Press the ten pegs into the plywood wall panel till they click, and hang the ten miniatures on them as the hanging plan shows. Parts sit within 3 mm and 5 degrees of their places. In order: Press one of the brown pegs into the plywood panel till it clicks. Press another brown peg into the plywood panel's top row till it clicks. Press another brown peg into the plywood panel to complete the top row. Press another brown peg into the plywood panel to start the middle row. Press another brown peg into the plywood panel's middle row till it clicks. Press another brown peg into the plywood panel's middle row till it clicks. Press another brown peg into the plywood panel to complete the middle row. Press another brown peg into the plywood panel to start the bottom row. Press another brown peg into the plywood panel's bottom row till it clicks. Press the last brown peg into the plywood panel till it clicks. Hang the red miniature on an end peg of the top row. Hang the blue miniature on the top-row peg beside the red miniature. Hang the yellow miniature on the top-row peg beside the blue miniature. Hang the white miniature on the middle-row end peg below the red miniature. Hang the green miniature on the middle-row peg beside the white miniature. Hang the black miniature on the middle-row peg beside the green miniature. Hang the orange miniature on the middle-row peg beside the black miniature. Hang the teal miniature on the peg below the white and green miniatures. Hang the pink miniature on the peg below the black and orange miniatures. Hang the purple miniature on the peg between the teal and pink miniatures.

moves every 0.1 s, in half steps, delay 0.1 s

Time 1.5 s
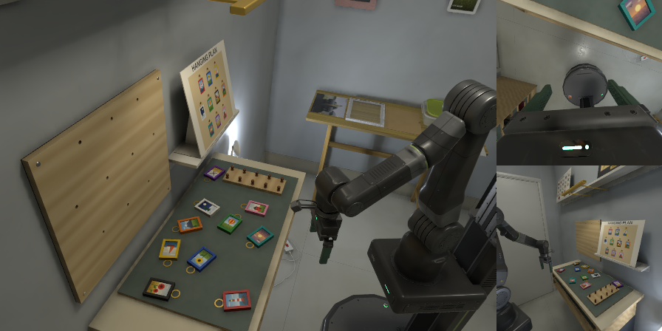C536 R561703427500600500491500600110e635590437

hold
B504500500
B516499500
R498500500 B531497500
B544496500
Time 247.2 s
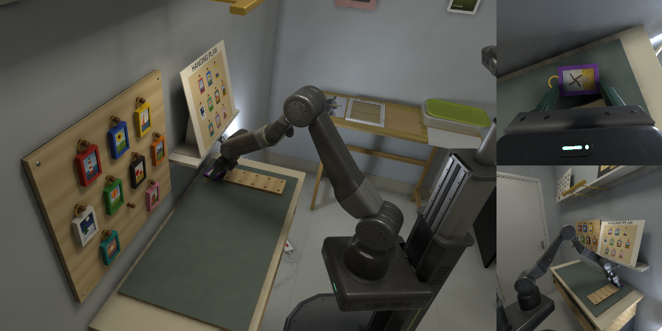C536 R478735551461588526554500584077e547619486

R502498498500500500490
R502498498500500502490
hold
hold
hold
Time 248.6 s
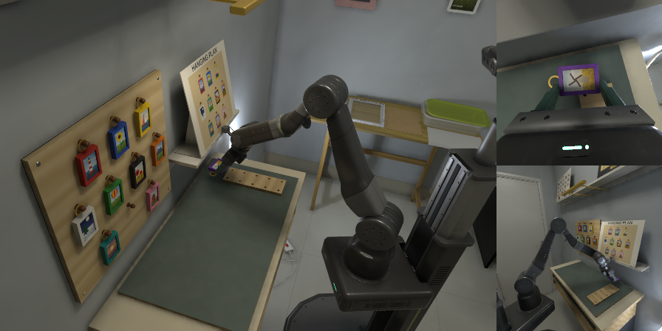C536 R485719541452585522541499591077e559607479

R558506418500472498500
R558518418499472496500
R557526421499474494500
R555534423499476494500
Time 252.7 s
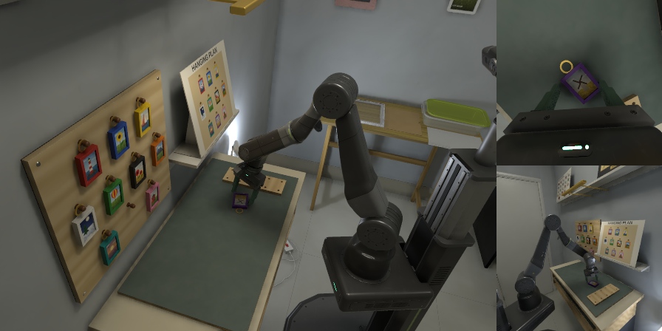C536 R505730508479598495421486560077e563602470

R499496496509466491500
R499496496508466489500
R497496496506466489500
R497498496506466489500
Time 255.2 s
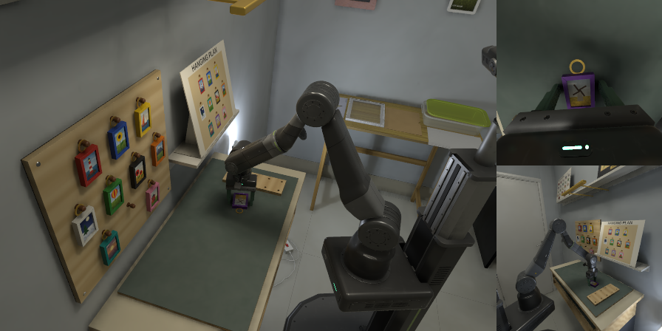C536 R504737507500600500400500505064e552609469

R502498498500500500460
R502498500500500500490
R502498500500500500490
R502498500500500500490
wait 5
R502484498500500502500
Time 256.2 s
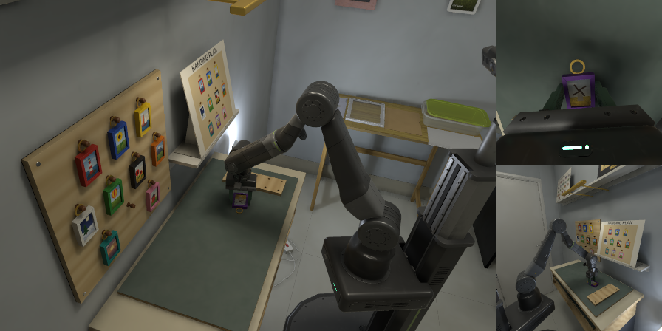C536 R504737507500600500400500505057e552609469

R499468494501502506500
R494458487502508512500
R484458476501512520500
R474458463500516526500
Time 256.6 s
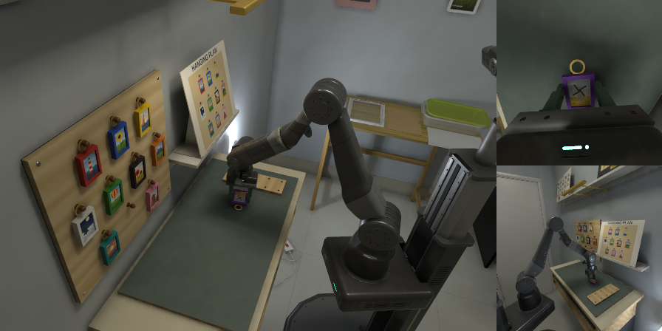C536 R502730505494600501401494509057e556605467

R471460456499518531500
R469462452499520531500
R467464452497520531500
R467466452495520531500
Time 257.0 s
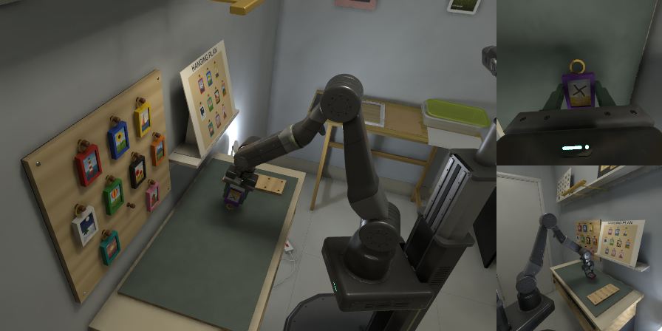C536 R496722496473596502406473523057e565599460

R467468454492520529500
R467470454490522528500
R467472456488522528500
R467474454488520528500
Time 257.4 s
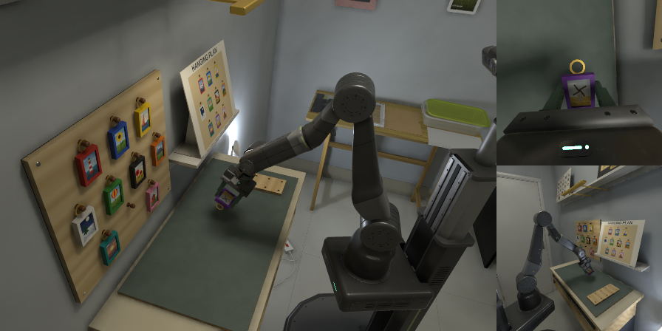C536 R488716486453588503419456539057e571596455

R469474456488520528500
R467474456488520528500
R467474456486520526500
R467474456484520527500
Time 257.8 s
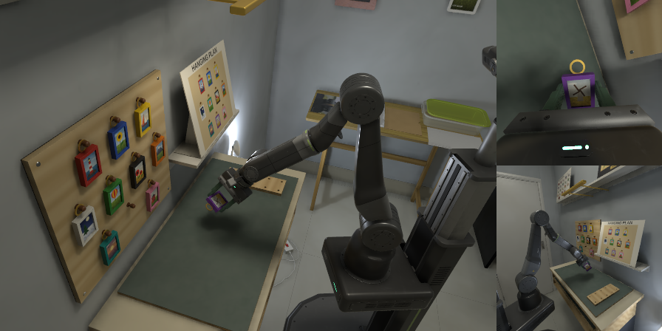C536 R481711477437577504436445554057e573595451

R467474456484520527500
R467476456484520527500
R467476454482520525500
R467476454482518525500
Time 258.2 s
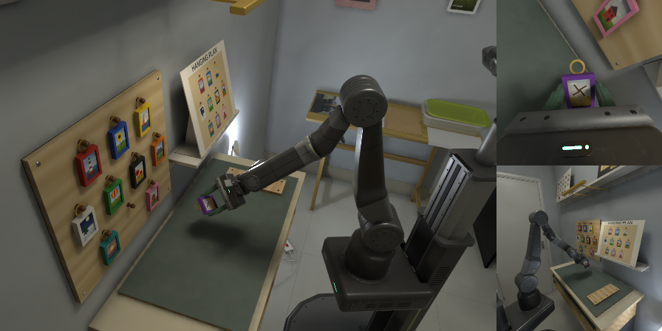C536 R474706468424564506457443570057e573594447

R465474455482518525500
R465476455480518525500
R463476455480518525500
R463476455480516525500
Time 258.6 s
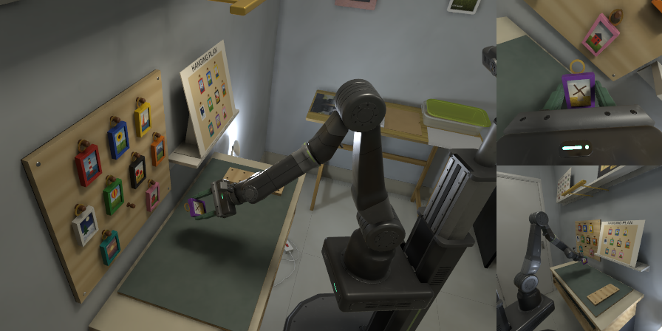C536 R466701459414550509478448583057e571595443

R463476457480516525500
R463476457480516525500
R463476457480516525500
R461478457480514525500
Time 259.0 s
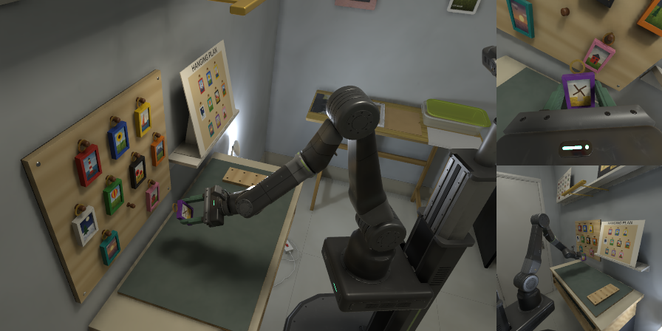C536 R457697450407536513497459591057e566598438

R461478457480514527500
R459478458480514527500
R460478460478514526500
R458478462478514526500
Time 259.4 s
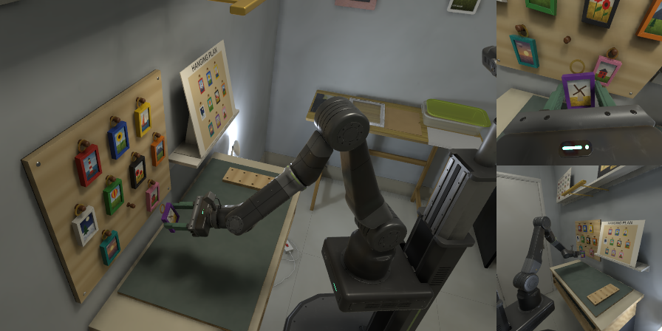C536 R448692441404520519514475596057e559602432

R456478464480514527500
R457482468482512525500
R460486476485510522500
R466488489488508516500
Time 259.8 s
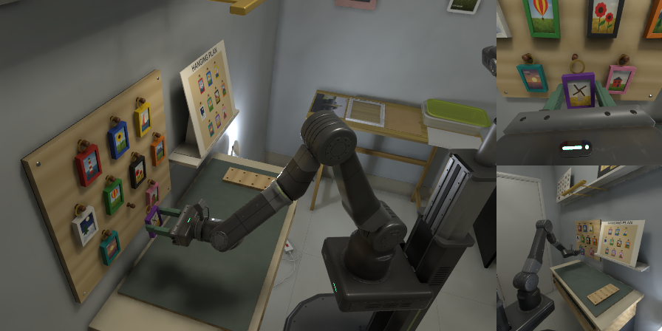C536 R439688433404505527527493596057e551608425

R473492498492506511500
R480494503
R486498504
hold
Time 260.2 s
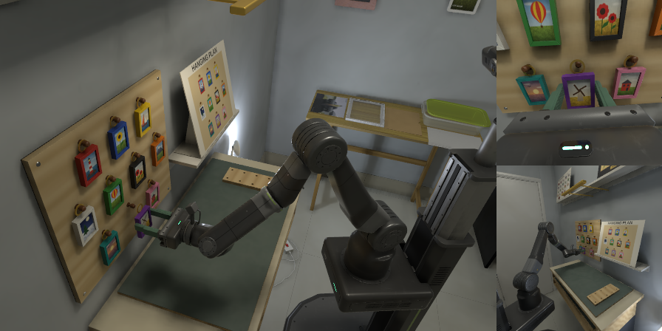C536 R433687432405500530530500595057e546612423

hold
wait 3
R503498504
hold
hold
